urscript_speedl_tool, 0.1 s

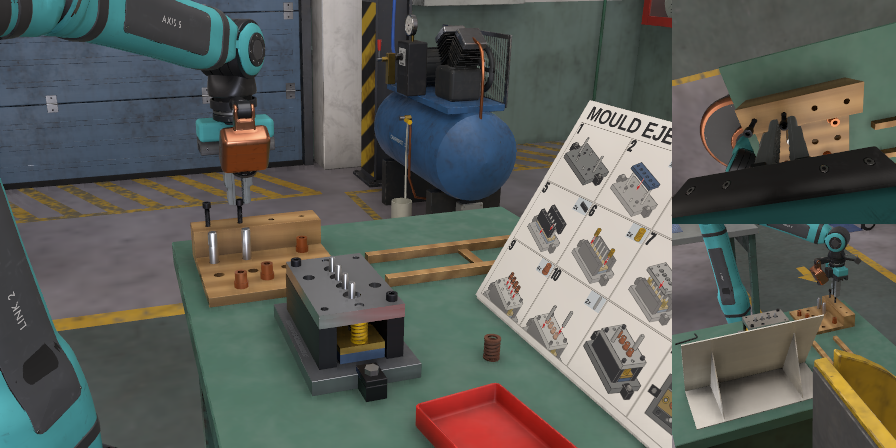R -154 332 1064, 0 100 0, 96 0 29, 11. Camera 431, 0 34 94, 100 1 0

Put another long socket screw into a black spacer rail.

speedl(in_tool([0.004, 0.000, -0.070, 0.00, 0.00, 0.00]), a=5)
rq_move(254)
